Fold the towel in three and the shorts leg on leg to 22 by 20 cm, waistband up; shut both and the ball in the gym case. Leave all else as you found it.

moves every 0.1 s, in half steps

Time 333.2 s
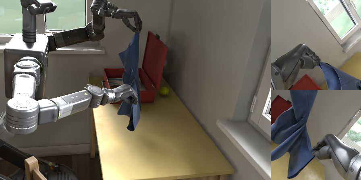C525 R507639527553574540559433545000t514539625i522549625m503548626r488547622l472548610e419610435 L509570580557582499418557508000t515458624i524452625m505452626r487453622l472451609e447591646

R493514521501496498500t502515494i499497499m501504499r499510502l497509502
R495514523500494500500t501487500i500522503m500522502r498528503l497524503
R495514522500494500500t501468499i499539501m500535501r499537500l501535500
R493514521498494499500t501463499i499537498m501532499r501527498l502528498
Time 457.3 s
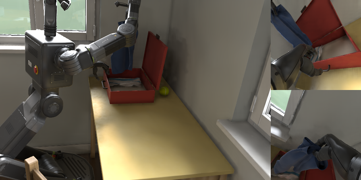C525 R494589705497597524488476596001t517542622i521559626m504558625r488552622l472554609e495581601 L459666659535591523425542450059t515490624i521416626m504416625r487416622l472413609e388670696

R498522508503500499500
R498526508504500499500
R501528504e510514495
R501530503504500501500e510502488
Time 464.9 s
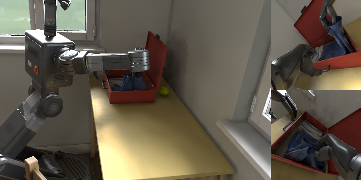C525 R509659648500600503488497599000t516542623i522558626m504557625r488552622l472553609e511596545 L460666659535591523425542450059t515490624i521416626m504416625r487416622l472413609e388669696

R490502545482500496500e502470574
R490502545482500496500e494462578
R488502544484500497500e489458580
R489504543484500497500e488470576
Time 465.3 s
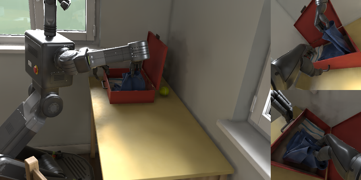C525 R507660657501600491488509599000t516542623i522558626m504557625r488552622l472553609e511589561 L459666659535591523425542450059t515490624i521416626m504416625r487416622l472413609e388669696

R490504543484500497500e486480575
R491504541486500498500e486488569
R489512541486500498500
R490512539486500498500
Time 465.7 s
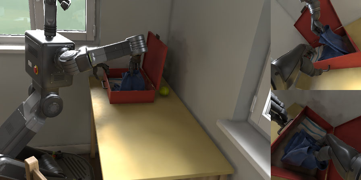C525 R506662665503598480488520597000t516542623i522558626m504557625r488552622l472553609e508586575 L459666659535591523425542450059t515490624i521416626m504416625r487416622l472413609e388669696

R490516539486500498500
R490518539486500498500
R490520539486500498500
R492520537488500498500
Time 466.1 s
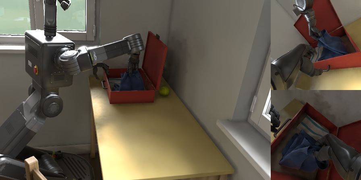C525 R505665671504596472488529595000t516542623i522558626m504557625r488552622l472553609e505589588 L459666659535591523425542450059t515490624i521416626m504416625r487416622l472413609e388669696

R492520537489500496500
R493522536489500496500
R491522535489500496500
R493522534490500499500
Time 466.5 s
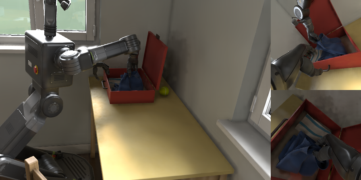C525 R503671679505593463489537592000t516542623i522558626m504557625r488552622l472553609e500593600 L459666659535591523425542450059t515490624i521416626m504416625r487416622l472413609e388669696

R493524534490500499500
R494524532492500499500
R493524529492500498500
R496522526492500498500
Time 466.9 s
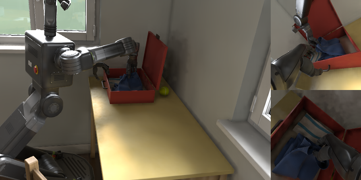C525 R502676686505590457489543590000t516542623i522558626m504557625r488552622l472553609e494600610 L459666659535591523425542450059t515490624i521416626m504416625r487416622l472413609e388669696

R495522523492500498500e471546539
R496522520494500498500e474550534
R495520515494500498500
R496516511
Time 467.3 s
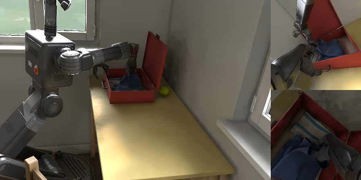C525 R502680690506588453490547587000t516542623i522558626m504557625r488552622l472553609e488608617 L459666659536591523425542450059t515490624i521416626m504416625r487416622l472413609e388670696

R495516509496500499500
R498512508496500499500
R496510505e479526519
R497506501498500499500e487520508
